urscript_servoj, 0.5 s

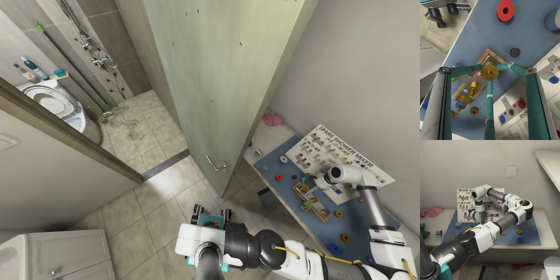R joints 79 100 -75 101 -88 91 -138, 359 -548 942, 0 0 -100, 76 -65 0, 37, tips 0 -25 198, 21 12 198, -21 12 198. Torso joints 325. Base. Camera 88 0 1834, 50 8 -86, 15 -99 -1
servoj([1.3812, 1.7435, -1.3053, 1.7675, -1.5314, 1.5860, -2.4095])
rq_move(202)
set_thumb([0.000, -0.025, 0.198])
set_index([0.021, 0.012, 0.198])
set_middle([-0.021, 0.012, 0.198])
set_torso([0.325])
set_base([0.000, 0.000, 0.0000])

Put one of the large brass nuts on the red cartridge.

servoj([1.3637, 1.7472, -1.2938, 1.7663, -1.5236, 1.5792, -1.0757])
rq_move(223)
set_thumb([0.000, -0.004, 0.192])
set_index([-0.007, -0.004, 0.187])
set_middle([0.008, -0.004, 0.186])
set_torso([0.323])
